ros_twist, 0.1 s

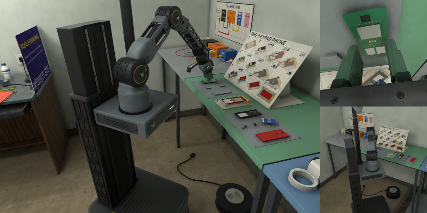R 217 558 41, 26 24 -94, -68 73 0, 36. Base. Camera 617 -696 540, -46 75 -48, 87 50 -6

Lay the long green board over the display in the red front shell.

twist: {linear: {x: 0.001, y: 0.000, z: -0.021}, angular: {x: 0.00, y: 0.00, z: 0.00}}
gripper: {position: 0.036}
cmd_vel: {linear: {x: 0.000, y: 0.000}, angular: {z: 0.00}}
